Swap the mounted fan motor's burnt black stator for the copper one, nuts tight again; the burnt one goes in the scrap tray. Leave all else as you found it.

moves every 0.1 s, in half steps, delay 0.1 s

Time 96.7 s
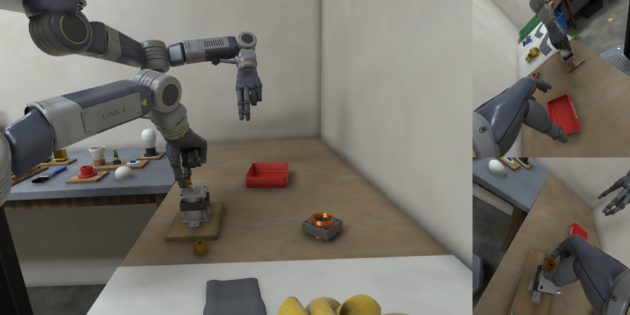C515 R466554418500600499501501600008t516530624i515563625m507544564r490541557l479541552e425515329 L503527488500600500502500600096t515512623i524395624m506394625r490460566l479461560e433481504

R498498499500404500500t500517495i503484495
R497498500502442501500t500506499i501494499m500499501
R497498500502492501500t499499500i499501500m500499501r500499500l500499501
R497500500498546499500t499498500i499502500e487518469
R496502499497584500500t499498499i499504499
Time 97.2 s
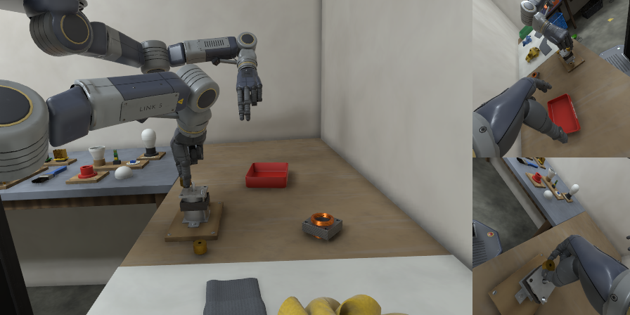C515 R466554418500600500473501596012t516527625i515564626m507544563r490541557l478541552e430511333 L503527488500600500502500600096t515512623i524395624m506394625r490460566l479461560e433481504

R494500498500598500500t500497500i500504500e449560464
R496498499501600498500t500497500i500505500m500501504r500499502l500500502
R497496500501600498500i500503500m500500506r500501505
R499498502498600499500t499499500m500500506r500500505l501499505
R498500499498602499500m500501504
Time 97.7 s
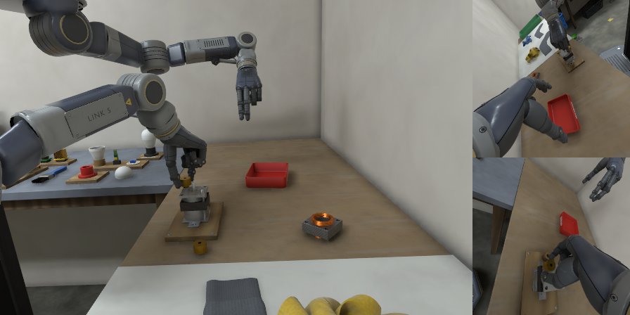C515 R466554418500600500562500579018t516524625i515570625m507544569r491541561l478540555e417524329 L503527488500600500502500600096t515512623i524395624m506394625r490460566l479461560e433481504

R498500499498606499500m500501503r500500502l500500503
R498500499498608499500m500500502r500500502l500500502
R498498499498610499500m500500502l500500502
R498498499498610499500t500506500i500495500m500499503r499500503
R497498498498610499500
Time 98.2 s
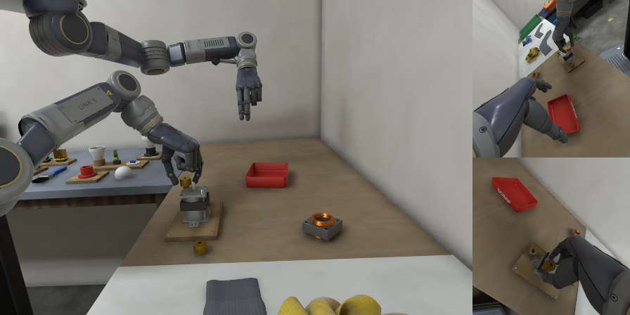C515 R466554418500600501599500488017t515525625i515569625m507544572r490540564l478539559e416525348 L503527488500600500502500600096t515512623i524395624m506394625r490460566l479461560e433481504

R496498499498584499500i500495500r500500502
R496498499497538500500t500505500i500495500r500500501
Rt500505500i500499500
R495500496499496502500t500501499i500497499e505496497
R494500498500490500500t500508497i501490497m500500499r500500499l501500499e506498492
